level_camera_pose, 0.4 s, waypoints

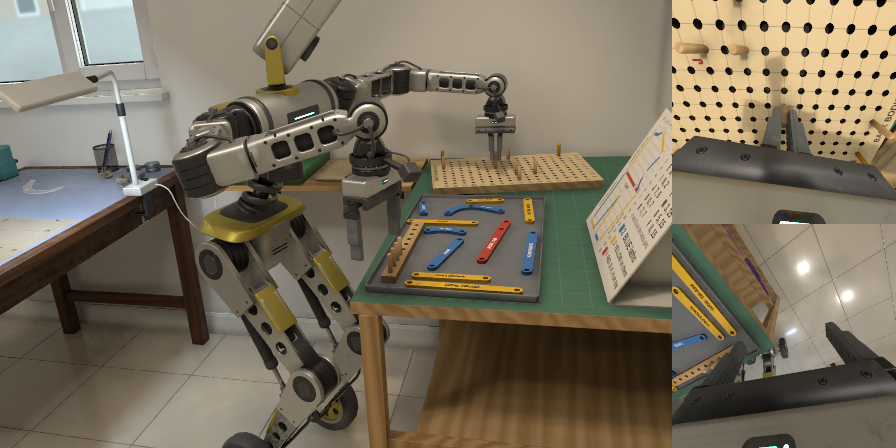R 34 401 1004, 0 100 0, -57 0 -82, 110. L 433 500 1846, 0 100 0, -95 0 31, 9. Base. Camera 564, -3 34 94, 100 9 0
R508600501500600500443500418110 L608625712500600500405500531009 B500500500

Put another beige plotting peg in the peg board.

L608629712500600500405500531000
